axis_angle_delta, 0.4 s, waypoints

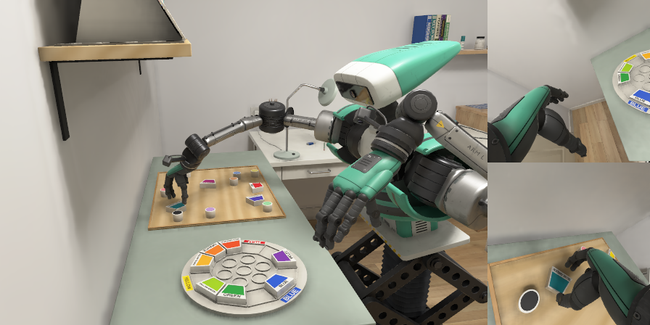R 654 -278 54, 1 0 -100, 61 -79 0, 55, tips 15 12 124, 24 82 126, 6 82 125, -10 40 66, -21 39 59. L 336 386 256, 0 0 -100, -96 -29 0, 96, tips 15 12 123, 21 -106 124, 4 -106 125, -13 -107 122, -28 -104 102. Base. Camera 585 939 570, -12 -94 -32, -99 14 -2

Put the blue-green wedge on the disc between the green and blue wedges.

right position: 0.0 0.0 -2.6; rotation: 0.48 -0.62 -0.62 0.1; gripper: 5.6; thumb: 0.0 0.0 0.0; index: 0.0 0.0 0.0; middle: 0.0 0.0 0.0; ring: 0.0 0.0 -0.1; little: -0.1 0.0 -0.1
left position: 0.0 0.0 0.0
base: 0.0 0.0 0.0
